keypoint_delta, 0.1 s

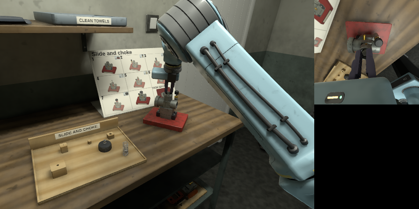R 70 272 745, 0 98 22, 100 1 -8, 11. Base. Camera 420, 2 42 91, 100 -6 0

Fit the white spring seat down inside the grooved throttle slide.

R499501490506497515497497516 B500500500
